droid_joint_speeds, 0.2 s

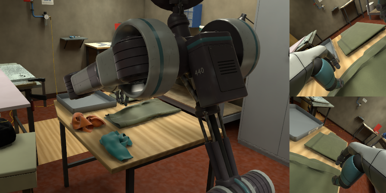R joints 96 60 -76 83 -118 48 -150, 866 -457 842, 2 1 -100, 100 0 2, 40, tips 21 28 153, 30 88 155, 6 88 154. L joints 95 5 -84 73 28 -73 74, 851 -201 789, 7 -1 -100, -100 1 -7, 36, tips 22 -30 154, 30 -87 155, 5 -86 154. Torso joints 421. Base. Camera -604 647 1372, 78 -54 -31, -56 -83 3

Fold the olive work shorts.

[-0.03, -0.19, -0.03, -0.11, -0.09, 0.02, 0.10, 0.67, 0.000, 0.000, 0.000, 0.000, 0.000, 0.000, 0.000, 0.000, 0.000, -0.03, 0.20, 0.04, 0.27, 0.09, -0.12, -0.03, 0.70, 0.000, 0.000, 0.000, 0.000, 0.000, 0.000, 0.000, 0.000, 0.000, -0.001, 0.000, 0.000, 0.00]
